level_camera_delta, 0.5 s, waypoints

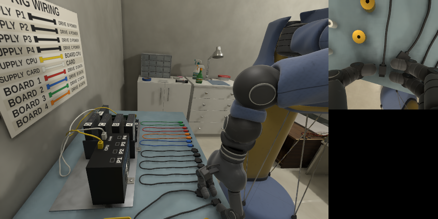R 181 425 290, -4 100 -2, -36 0 93, 26, tips 0 -25 159, 15 23 160, -15 23 160. Base. Camera 1231, 3 41 91, 100 -7 0

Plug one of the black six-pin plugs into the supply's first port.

R494503498500500500501t500500500i500501501m500500500 B500500500
